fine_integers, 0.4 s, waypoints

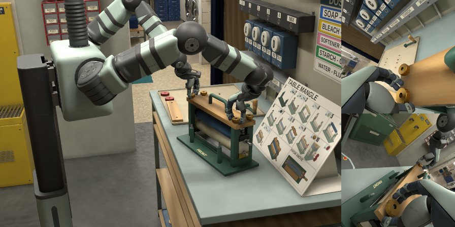R 525 -216 1059, 1 1 -100, -23 97 0, 36, tips 13 15 104, 20 63 105, 6 63 105, -8 34 55. L 487 80 1060, 2 3 -100, -74 -68 -4, 36, tips 13 -15 105, 20 -64 105, 5 -63 105, -9 -34 56. Base. Camera -105 -1349 1605, 30 88 -38, 94 -34 -3
52518,-21635,105948,-3656,31100,89,3602,1260,1483,10440,1975,6345,10532,555,6344,10506,-810,3373,5510,48656,8029,106038,-28403,12478,-68,3592,1286,-1523,10481,1976,-6404,10517,537,-6346,10521,-875,-3378,5558,0,0,0

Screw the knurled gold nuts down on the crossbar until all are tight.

52350,-21583,106004,-4683,31009,63,3586,1247,1496,10441,2033,6323,10526,558,6376,10505,-811,3386,5511,48595,8048,105947,-28948,11340,24,3588,1297,-1524,10486,2018,-6361,10445,535,-6340,10524,-877,-3377,5568,1,8,3
